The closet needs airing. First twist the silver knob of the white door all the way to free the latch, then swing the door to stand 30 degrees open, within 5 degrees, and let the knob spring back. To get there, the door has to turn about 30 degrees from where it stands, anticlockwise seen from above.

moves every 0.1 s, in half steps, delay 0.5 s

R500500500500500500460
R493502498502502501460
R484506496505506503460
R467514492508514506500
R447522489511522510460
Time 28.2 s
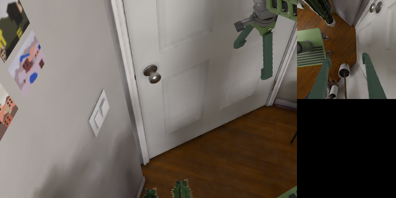C559 R577806464500600500451500587140e604679383

R430530488516530514460
R417534485519538518460
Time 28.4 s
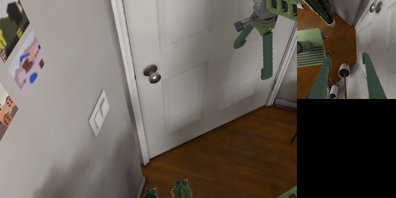C559 R577806464500600500451500587140e604679383

R411538485518542522460
R412538488517542524465
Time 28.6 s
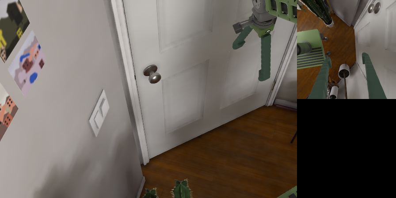C559 R574807463499600503454497589136e603678382

R417536491515540527500
R417534493516540529500
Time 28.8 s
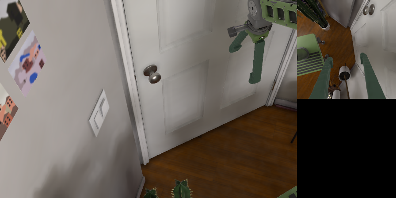C559 R570809462496600506460493591124e602677380

R420534496515540531500
R423534498513540532500
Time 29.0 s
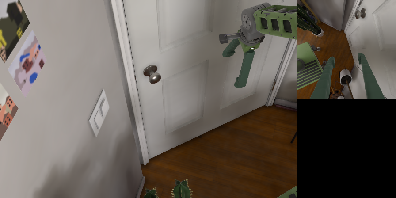C559 R558814460490598516479482596101e599675377

R426534501511540534500
R424532502511538534500
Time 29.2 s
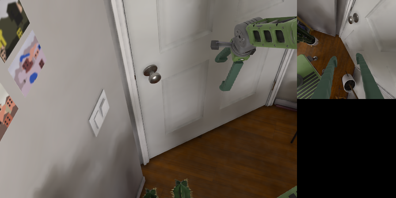C559 R549818459484596524496475597083e596675375

R426530503510536537500
R427528505510534539500
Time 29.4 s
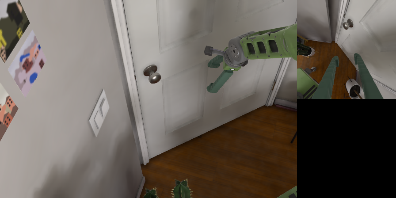C559 R542821459480593531509471595071e592676374

R431528506510534539500
R437528511509532541500
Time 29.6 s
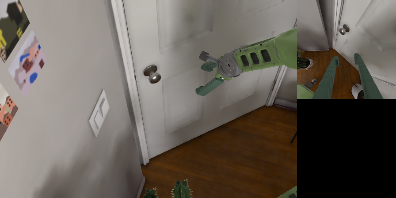C559 R534825458475589538527468591071e588678374

R437526513509530543500
R440526516509528543500
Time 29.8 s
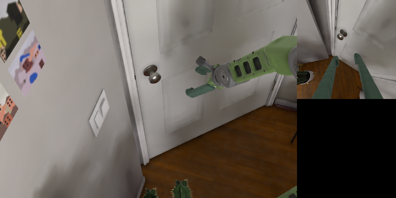C559 R524829459469582548548470583071e583681375

R444526517509526543500
R449524518509524543500
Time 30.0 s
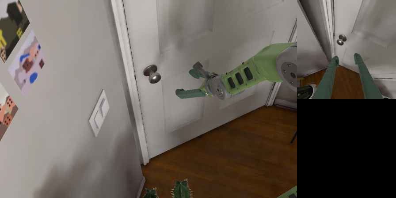C559 R517832459464576555562475574071e578685376

R455520516509520541500
R462516514510516539500
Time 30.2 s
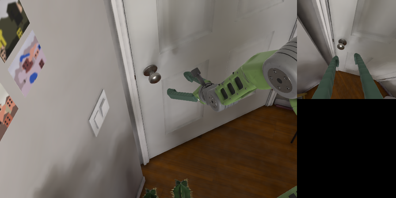C559 R510836460460568562574484565071e572691377

R470514512509512533500
R478512512507508525500
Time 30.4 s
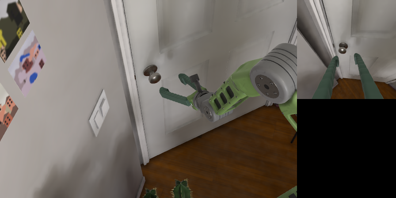C559 R503838462457559568582494557071e566698378

R486506508505506517500
R491504505503504512500
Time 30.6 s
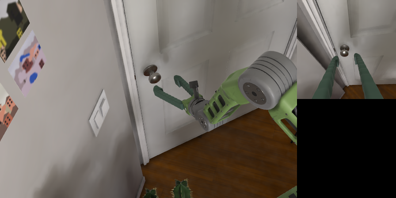C559 R498841464455550574587506549071e560707379

R494504502
hold
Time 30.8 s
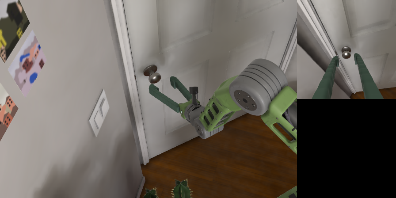C559 R494843465453542578588516544071e556715380

hold
R501500502
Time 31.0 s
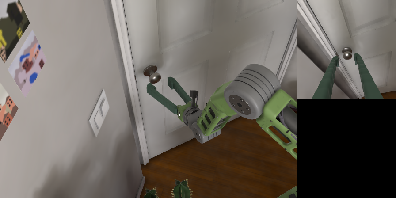C559 R492844467452536580588523542071e553721381

R495506514
R489516528
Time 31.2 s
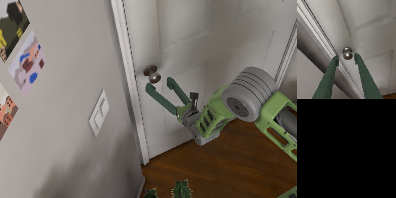C559 R491844467452534581588525541071e552724381

R481524544
R478530556
R475526554
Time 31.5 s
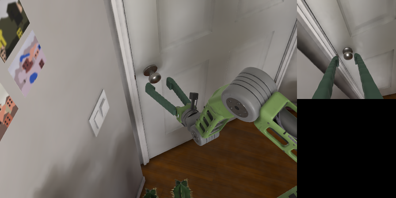C559 R491844467452533581587526541071e552725381

R476518544500500500460
R483510529500498500460
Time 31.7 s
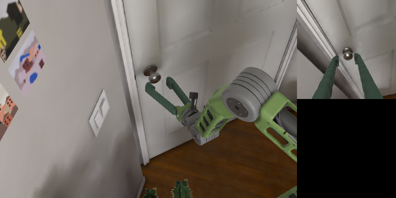C559 R490844468452533581587526541071e552725381

R490508517500498500460
hold
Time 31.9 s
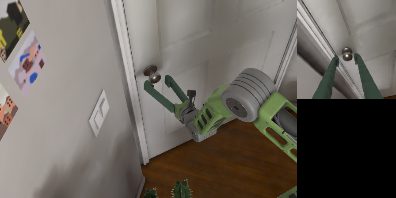C559 R489846471452533581587526541071e552729383

R498500501500500500460
R499500498500500500460
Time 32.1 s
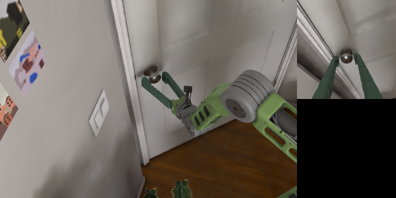C559 R486850478452533581587526541071e553734385

R498500499500500500490
R498500499500500500490
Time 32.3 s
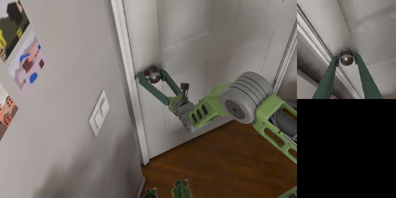C559 R483851483452533581587526541070e553737386

R498500499500500500490
hold
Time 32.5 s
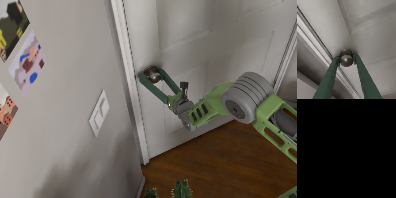C559 R483852484451533581587526542057e553738386

hold
R497500497496500509500
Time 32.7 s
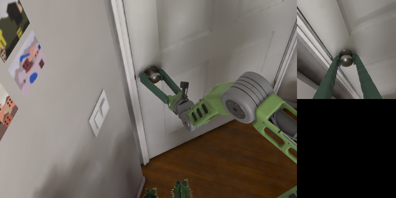C559 R483852484451533581587526542054e554738386

R495500497489500522500
R495498495481500538500
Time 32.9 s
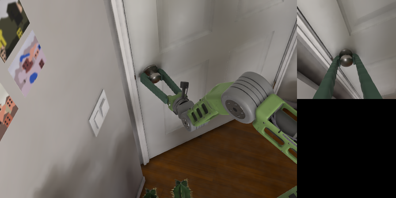C559 R483852484452533581587526542054e554738386

R493498496477500552500
R493496496472500559500
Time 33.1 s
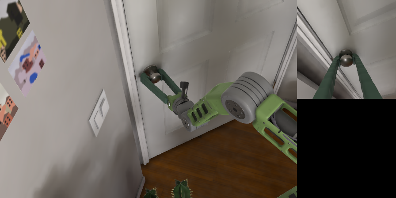C559 R483852484452533581587526542053e553738386

R491496496473500561500
R491494498473500563500
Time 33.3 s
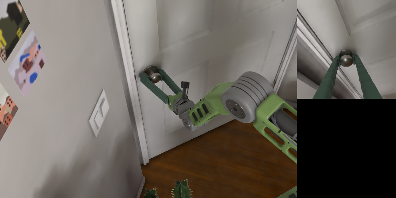C559 R483852484451533581587528541053e554738387

R493494498473498561500
R493494498476498556500
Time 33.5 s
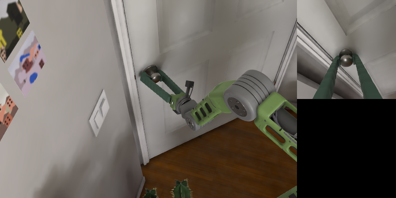C559 R483852484446531578580546538053e555739388

R495494497480500549500
R496496499487500537500
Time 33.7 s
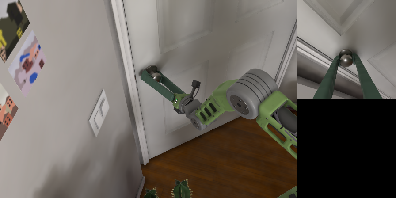C559 R482851483440526575569565532053e557741391

R496498499490500525490
R498498499494500516490
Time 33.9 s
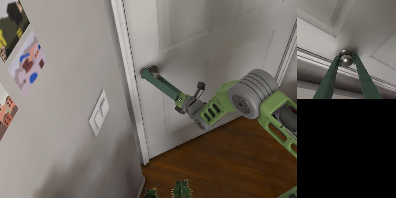C559 R482851483435521573553581524053e559744393

R498498499496500509490
hold
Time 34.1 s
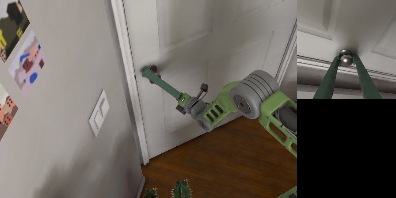C559 R481850483431515571537591516054e561748395

hold
hold
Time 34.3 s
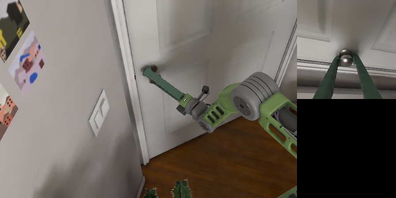C559 R481850483430511571528595513054e562751395

hold
hold
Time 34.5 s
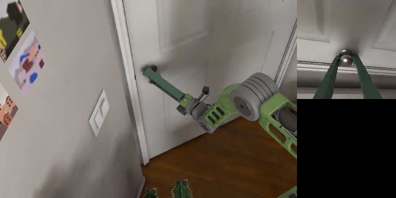C559 R481850483430510571526596512053e562753395

R499500496
R503500489499498504500
R512500474499496504500
R520500457499494502500
R530500440499492502500
R539500428499488502500
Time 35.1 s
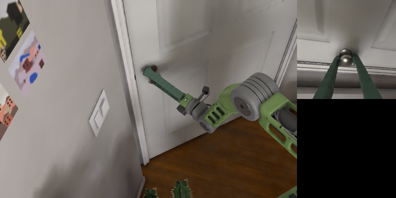C559 R481850483430510570526596512053e562753396

R547500419499486502500
R554500415499486502500
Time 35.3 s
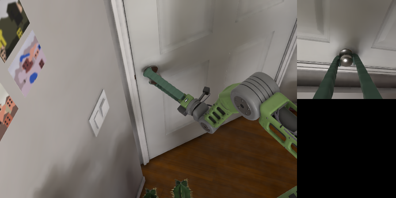C559 R482850481429510570526596512053e562752396

R556500415498486501500
R558500416498486501500
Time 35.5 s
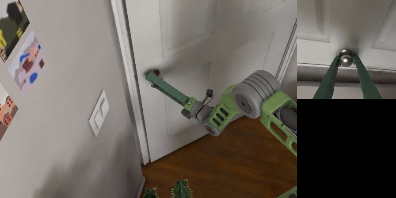C559 R484850478428510568526596513053e563750396

R561500419496484501500
R566500420496484501500
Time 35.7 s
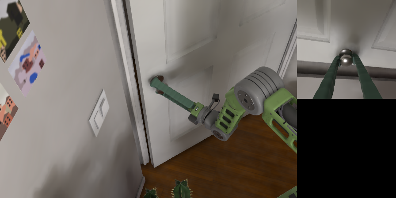C559 R488850470425510565525596514053e565748397

R568500422496486501500
R570500423496486501500
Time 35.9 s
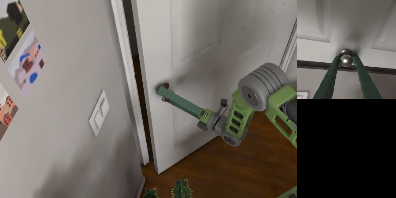C559 R494850460421510560525595516053e567746399

R573500425496486501500
R576500428496486499500
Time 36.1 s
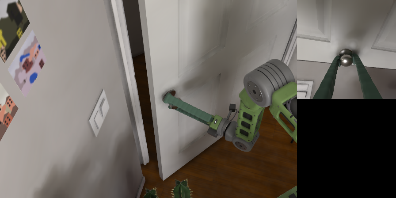C559 R503850449417511554524595519053e571745402

R575500432496486499500
R574500437496488499500
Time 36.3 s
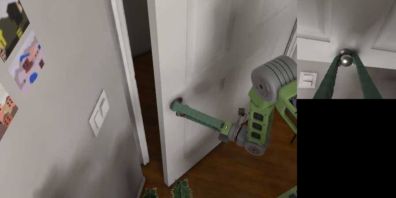C559 R508850442414511550524595520053e577745405

R570500444496488499500
R563500450498490499500
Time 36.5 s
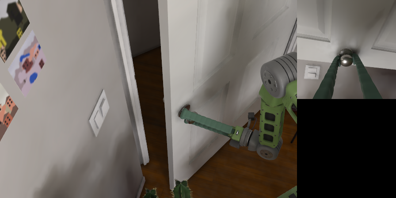C559 R516850434411511545523595522053e584746408

R552500461497492497500
R540498471495494497500
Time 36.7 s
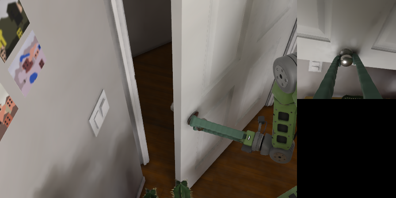C559 R526850424408511538521595524053e593747412

R528498480496496499518
R519498487
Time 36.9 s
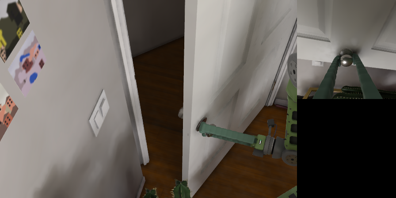C559 R534850417406510534520595526053e604748415

R511498493495500497500
hold
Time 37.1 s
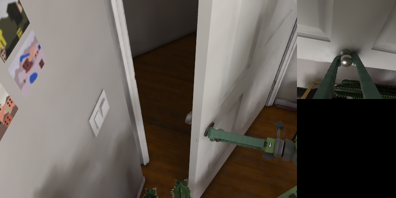C559 R541850412405511530519594528053e614749417

R500500500498502499500
hold
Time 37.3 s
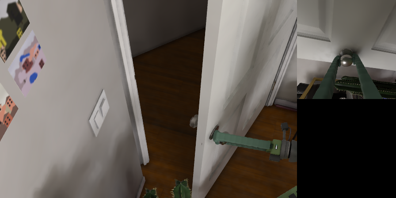C559 R544850410404511527519594528053e622750418

hold
hold
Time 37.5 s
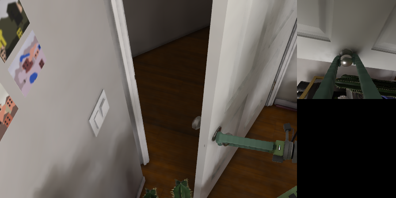C559 R546850409404511526519594529053e625750418

hold
R499508480499492498536
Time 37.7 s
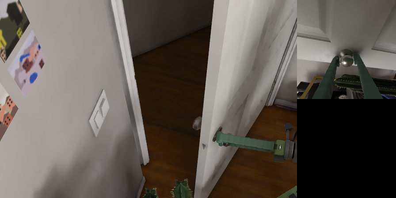C559 R547850408404512526520594527069e626748418

R500514452497484495500
R501524413494472491500
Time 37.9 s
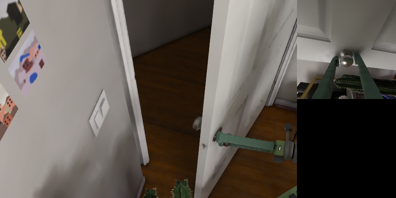C559 R547850408404512527520594527071e625749418

R506530384491462490500
R511528394493462489500
R512520420494470491500
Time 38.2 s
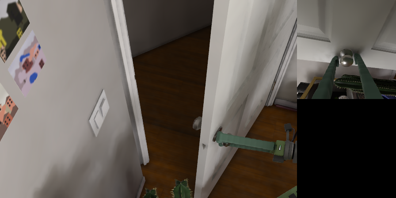C559 R547850408404512527520594527071e625749418

R507512457497482495500
R504504484
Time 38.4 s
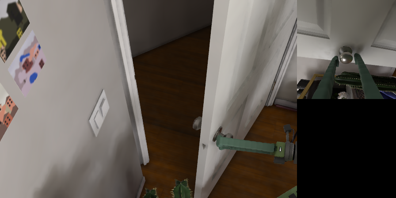C559 R547851405404513523520594527071e627749418

hold
hold
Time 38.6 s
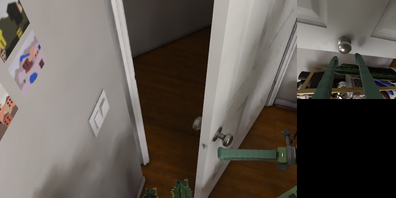C559 R547855391402518508520594527081e629749418

hold
hold
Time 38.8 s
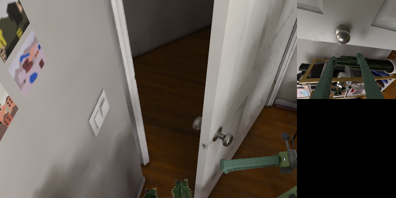C559 R549857382402521497520594527099e631749418

hold
hold
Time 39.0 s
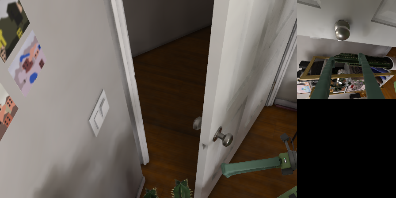C559 R549858380403522494520594527107e631749418

hold
hold
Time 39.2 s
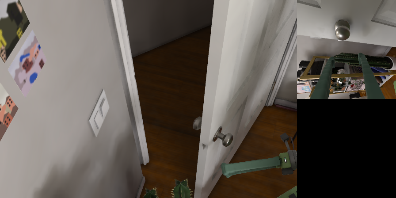C559 R549857380403522494520594527107e631748418

hold
hold
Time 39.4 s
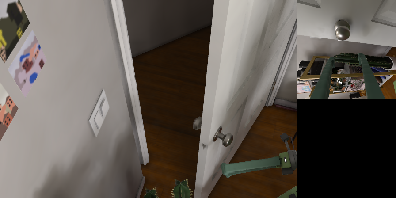C559 R549857380403522494520594527107e631748418

hold
hold
